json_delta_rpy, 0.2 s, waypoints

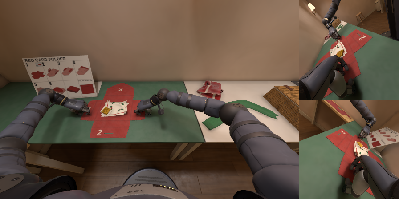R 496 75 -1, -1 11 -99, -6 99 11, 15, tips 18 25 107, 18 67 107, 6 44 74, -10 40 66, -21 39 60. L 471 466 1, 1 -12 -99, -7 99 -12, 15, tips 17 -25 108, 18 -67 108, 6 -44 74, -10 -40 66, -21 -39 59. Base. Camera 128 5 580, 66 4 -75, 6 -100 0

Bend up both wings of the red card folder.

{"right": {"position": {"x": -1.1, "y": 4.1, "z": 11.1}, "rotation": {"roll": 0.4, "pitch": 0.0, "yaw": 0.0}, "grip": 0.14, "thumb": {"thumb_x": -0.3, "thumb_y": 1.7, "thumb_z": -0.4}, "index": {"index_x": 0.0, "index_y": 0.1, "index_z": 0.0}, "middle": {"middle_x": 0.0, "middle_y": 0.1, "middle_z": -0.6}, "ring": {"ring_x": 0.0, "ring_y": 0.0, "ring_z": 0.1}, "little": {"little_x": 0.2, "little_y": -0.1, "little_z": -0.3}}, "left": {"position": {"x": 0.4, "y": -3.3, "z": 10.5}, "rotation": {"roll": -0.3, "pitch": 0.0, "yaw": -0.1}, "grip": 0.14, "thumb": {"thumb_x": -0.2, "thumb_y": -1.9, "thumb_z": -2.0}, "index": {"index_x": 0.0, "index_y": -0.1, "index_z": 0.1}, "middle": {"middle_x": 0.0, "middle_y": 0.0, "middle_z": 0.1}, "ring": {"ring_x": -0.1, "ring_y": -0.1, "ring_z": 0.2}, "little": {"little_x": 0.3, "little_y": 0.0, "little_z": -0.2}}}
